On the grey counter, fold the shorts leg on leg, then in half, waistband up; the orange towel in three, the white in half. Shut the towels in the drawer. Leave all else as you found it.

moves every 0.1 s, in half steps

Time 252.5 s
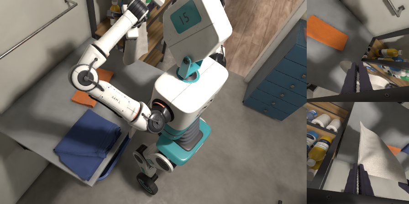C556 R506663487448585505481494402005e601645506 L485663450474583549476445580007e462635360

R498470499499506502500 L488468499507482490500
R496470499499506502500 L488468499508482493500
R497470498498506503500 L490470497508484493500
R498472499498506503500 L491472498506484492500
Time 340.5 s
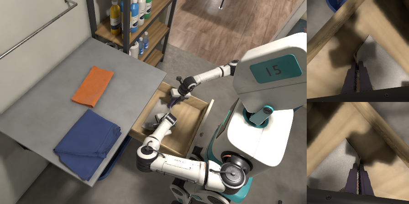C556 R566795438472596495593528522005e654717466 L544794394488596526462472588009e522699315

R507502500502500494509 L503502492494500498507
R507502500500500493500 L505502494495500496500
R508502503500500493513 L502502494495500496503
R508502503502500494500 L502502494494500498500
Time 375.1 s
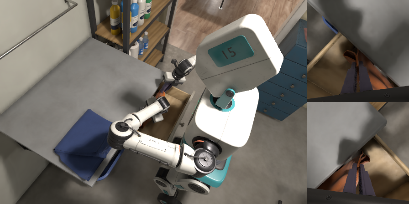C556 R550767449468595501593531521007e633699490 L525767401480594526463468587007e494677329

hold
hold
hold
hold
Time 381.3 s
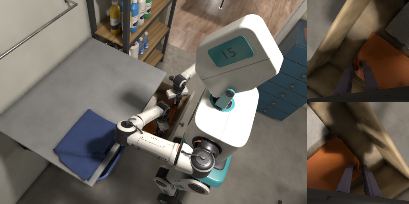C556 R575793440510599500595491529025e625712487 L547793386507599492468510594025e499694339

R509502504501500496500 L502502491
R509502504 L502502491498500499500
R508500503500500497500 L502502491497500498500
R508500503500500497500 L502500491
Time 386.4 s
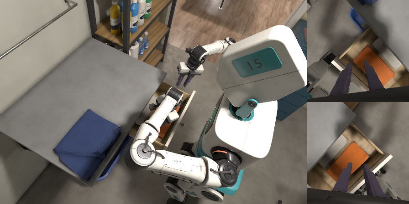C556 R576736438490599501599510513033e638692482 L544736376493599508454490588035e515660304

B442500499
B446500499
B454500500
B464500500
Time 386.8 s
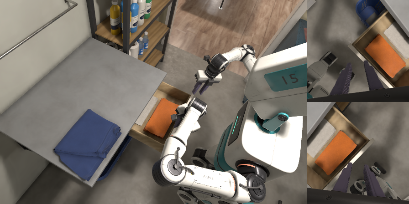C556 R598736427490599502599510513033e660692471 L566736365493599508454490588035e537660293

B477500500
B490500500
hold
hold
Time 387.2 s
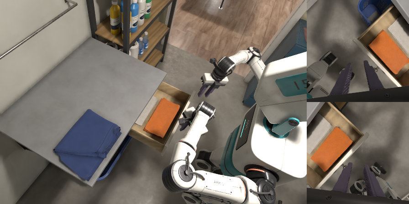C556 R603736424490599502599510513033e666692468 L571736362493599508454490588035e543660290

hold
hold
hold
hold
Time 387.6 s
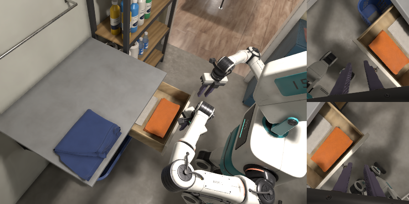C556 R603736424490599502599510513033e666692468 L571736362493599508454490588035e542660290

L506510505503502502496
L513520510505506506490
L519530514507510510500
L524540518509512512483
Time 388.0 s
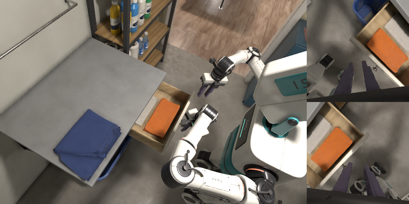C556 R603736424490599502599510513033e666692468 L574742365488598513460484590017e543661293

L526548522512514514500
L525550523514516515493
L522552524514516515500
L517552525514516515500
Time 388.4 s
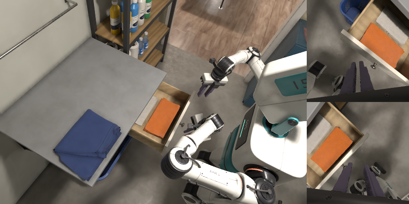C556 R603736424490599502599510513033e666692468 L579753370479595524473471592010e543666302

L512554524512514514500
L511558523510512513497
L511560523509512512500
L506560522510510510495
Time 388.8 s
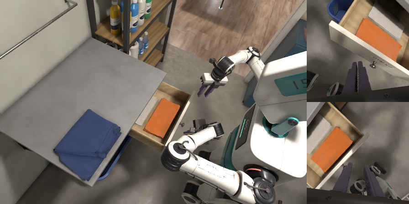C556 R603736424490599502599510513033e666692468 L581766375472590533485462591000e544675311

L504552518510510510500e510538527
L505542516508510509500
L501530516505508506500
L496524512
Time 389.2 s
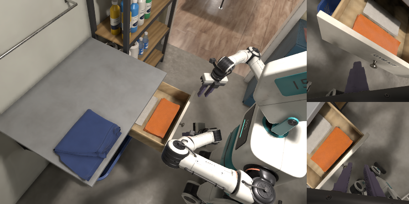C556 R603736424490599502599510513033e666692468 L582775379469587539493457590000e546682316

L492520511
L485516514
L483512513
L480508510
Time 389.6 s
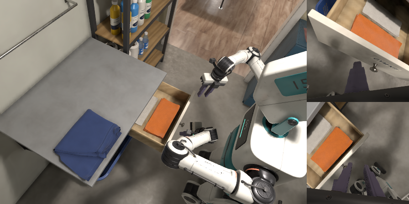C556 R603736424490599502599510513033e666692468 L579778382469587539493457590000e546684316

L482504507
L486502505
hold
hold
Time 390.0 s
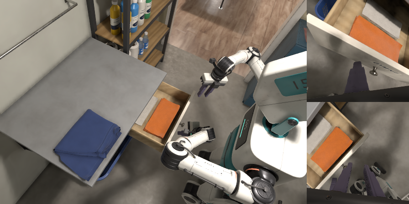C556 R603736424490599502599510513033e666692468 L576779382470587539493457590000e546684315

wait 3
L499498502
hold
L499500502
hold
hold
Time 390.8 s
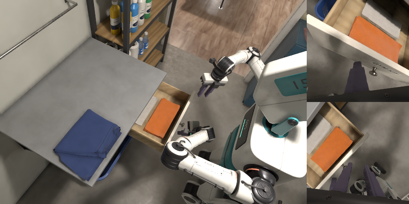C556 R603736424490599502599510513033e666692468 L576779383470587539493457590000e546684315

L496500502
L492500504
L489500504
L488500506
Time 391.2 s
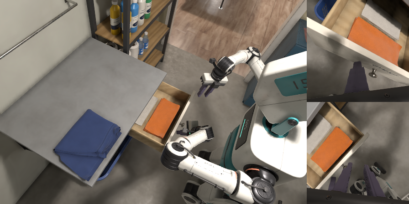C556 R603736424490599502599510513033e666692468 L574779384470587539493457590000e545683314

L484500508
L483500510
L475500514
L472500514
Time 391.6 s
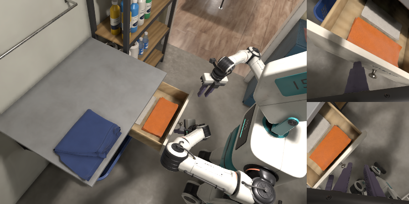C556 R603736424490599502599510513033e666692468 L570779386470587539493457590000e545683313

L468500516
L467498518e500490497
L467498518e500486500
L468498516
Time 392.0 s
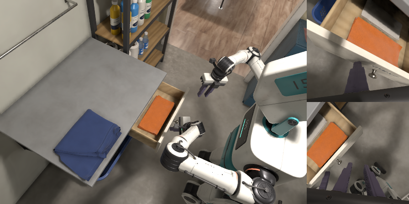C556 R603736424490599502599510513033e666692468 L564779389470587539493457590000e545681312

L468498516
L467498518
L467498518
L468498516
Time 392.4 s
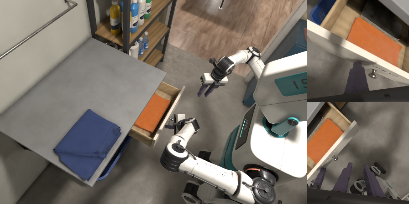C556 R603736424490599502599510513033e666692468 L557779393470587539493457590000e544680312

L468498516
L468498516
L468498516
L468498516
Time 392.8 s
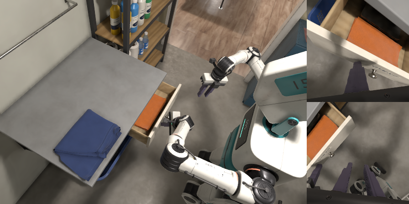C556 R603736424490599502599510513033e666692468 L550779396470587539493457590000e544680312

L468498516
L468498516
L468500516
L468500516
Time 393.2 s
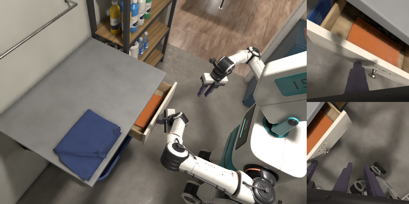C556 R603736424490599502599510513033e666692468 L543779399470587539493457590000e545680312

L469500515
L469500515
L468500516e504500511
L468500516e504498511
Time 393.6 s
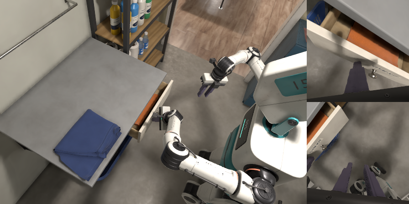C556 R603736424490599502599510513033e666692468 L537779403470587539493457590000e545680314

L472498514
L473498513
L475498514
L477498511
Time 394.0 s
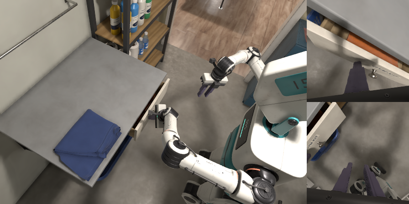C556 R603736424490599502599510513033e666692468 L531779406470587539493457590000e546681315

L481498509
L484500508
L485500506
L489500504
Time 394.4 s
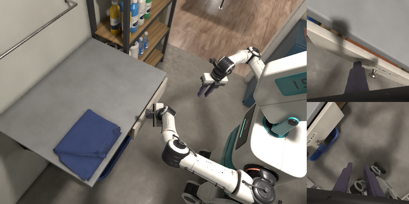C556 R603736424490599502599510513033e666692468 L528779407470587539493457590000e546682316

hold
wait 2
L497500500
L494500501
L493500502
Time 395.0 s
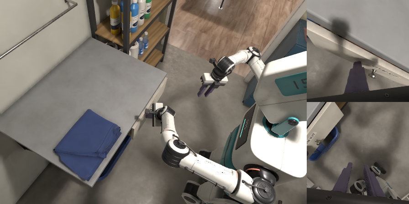C556 R603736424490599502599510513033e666692468 L527779408470587539494457590000e546682316

L492500504
L492500504
L492500504
L493500502
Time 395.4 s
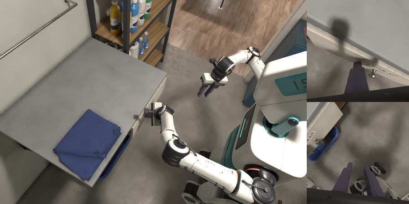C556 R603736424490599502599510513033e666692468 L526779408470587539493457590000e547682317

L493500502
L492500504
L492500504
L492500504
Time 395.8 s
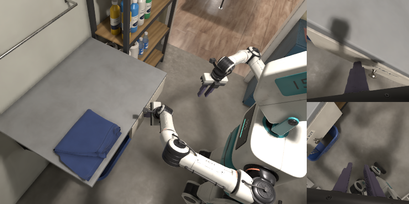C556 R603736424490599502599510513033e666692468 L525779409470587539493457590000e547683317

L492500504
L492500504
L493500502
L489500504
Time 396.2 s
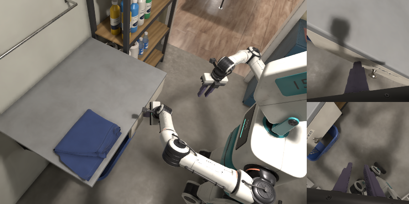C556 R603736424490599502599510513033e666692468 L524779409470587539493457590000e547683317

L488500506
L500500500500500500500
L500500500502500501500
hold
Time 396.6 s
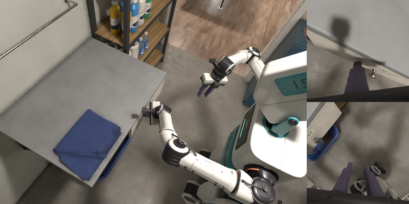C556 R603736424490599502599510513033e666692468 L524779409471587539493457590000e547683317

hold
hold
hold
L512494491500498503510
R500500500500500500512 L524488481500498503514
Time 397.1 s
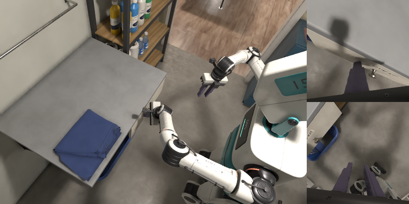C556 R603736424490599502599510513033e666692468 L525778409469587539493457590000e547682317

L540482470
R500500500500500500524 L547476460500500500523
L540470460497500500500
R500500500500500500530 L530466460496500499512
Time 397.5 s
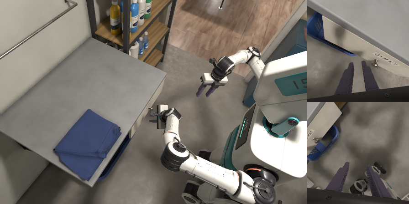C556 R603736424490599501599510513058e666692468 L533773401468586539493457590023e544676311

L521460461492500501500
R500500500500500500511 L514456461489502502511
L511450461484504501500
R500500500500500500512 L510446460484502501512
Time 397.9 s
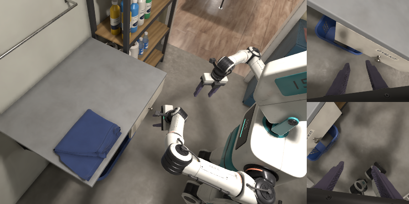C556 R603736424490599501599510513080e666692468 L537763392468589533495464593046e544666306

L508442459486502502500e507448480
R500500500500500500512 L504440458486502502511e509446477
L501438458486502499500e511450476
R500500500500500500512 L498438459486502499512
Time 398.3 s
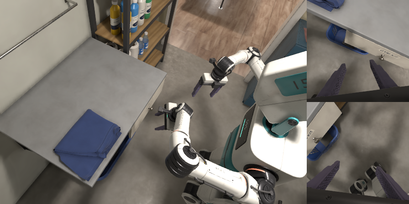C556 R603736424490599501599510513104e666692468 L538749383467591524497473596069e546655300

L495440459486504502500
R500500500500500500511 L493444460486504502510
L489444462487502500500
L486446462487500500511
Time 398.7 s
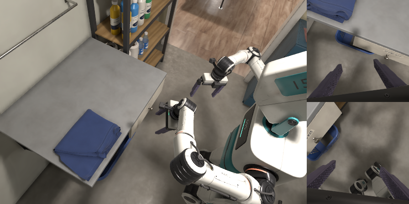C556 R603736424490599501599510513127e666692468 L537736374467593516500483599091e548647293

L483446463489500502500
L479446465489502502510
L477448463489502502500
L475448464489502502511
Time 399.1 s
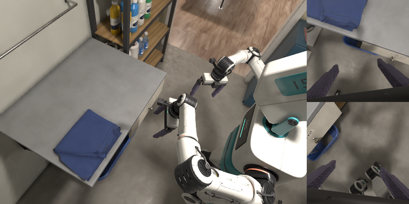C556 R603736424490599501599510513127e666692468 L533724365466594509501491600112e550643287

L472446464489502502500e512478477
L471448466489502502505e511480481
L473460473492502501500e509486484
L480472480494500501500
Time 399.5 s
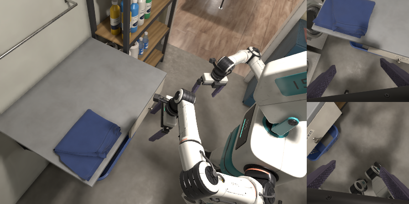C556 R603736424490599501599510513127e666692468 L527713358466594503503498600128e552639282

L488486489
hold
hold
hold
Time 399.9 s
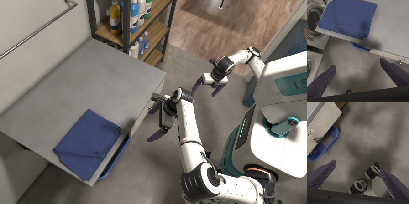C556 R603736424490599501599510513127e666692468 L525711357465594501503500600128e552638281

hold
hold
hold
hold
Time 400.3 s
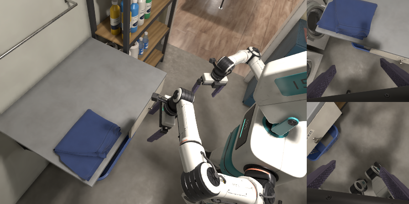C556 R603736424490599501599510513127e666692468 L525711357465594501503500600128e552638281

hold
hold
hold
hold
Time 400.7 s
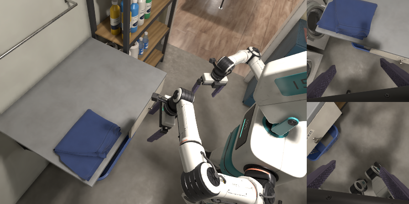C556 R603736424490599501599510513127e666692468 L525711357465594501503500600128e552638281

done
